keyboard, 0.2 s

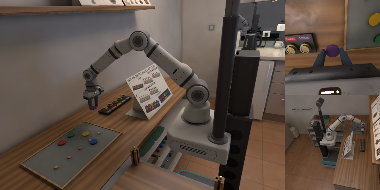R -359 516 1042, -11 99 6, -50 0 -87, 40. Base. Camera 625, -3 40 91, 100 8 0

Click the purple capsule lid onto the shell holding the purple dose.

> d16 f2 w42 x10
